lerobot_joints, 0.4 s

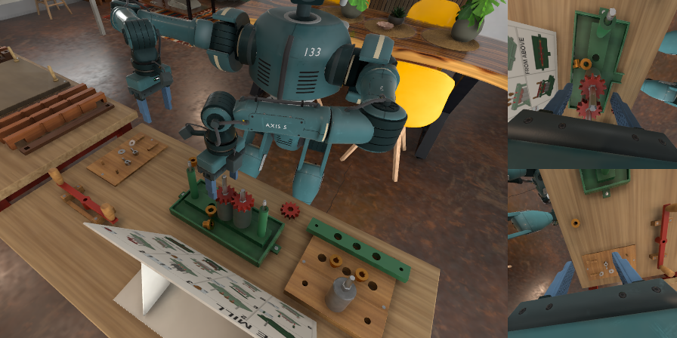R joints 119 77 -102 128 -75 98 -29, 330 -305 1016, 1 0 -100, 99 -16 1, 70. L joints 96 7 -91 82 96 -90 -28, 456 -35 964, 0 0 -100, -98 22 0, 70. Torso joints 358. Base. Camera 846 181 1475, -66 -24 -72, -38 92 5
{"right_j1.pos": 119.4, "right_j2.pos": 76.7, "right_j3.pos": -102.4, "right_j4.pos": 128.5, "right_j5.pos": -75.2, "right_j6.pos": 98.2, "right_j7.pos": -29.0, "right_grip.pos": 64, "left_j1.pos": 96.4, "left_j2.pos": 7.4, "left_j3.pos": -91.3, "left_j4.pos": 82.4, "left_j5.pos": 96.1, "left_j6.pos": -90.5, "left_j7.pos": -27.7, "left_grip.pos": 64, "t1.pos": 358.5, "forward.pos": 0.0, "left.pos": 0.0, "turn_left.pos": 0.0}

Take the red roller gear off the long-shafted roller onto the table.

{"right_j1.pos": 119.4, "right_j2.pos": 76.7, "right_j3.pos": -102.4, "right_j4.pos": 128.4, "right_j5.pos": -75.1, "right_j6.pos": 98.3, "right_j7.pos": -29.0, "right_grip.pos": 64, "left_j1.pos": 94.9, "left_j2.pos": 7.6, "left_j3.pos": -93.5, "left_j4.pos": 82.8, "left_j5.pos": 95.0, "left_j6.pos": -88.5, "left_j7.pos": -29.3, "left_grip.pos": 64, "t1.pos": 357.7, "forward.pos": -0.1, "left.pos": -0.2, "turn_left.pos": 0.0}
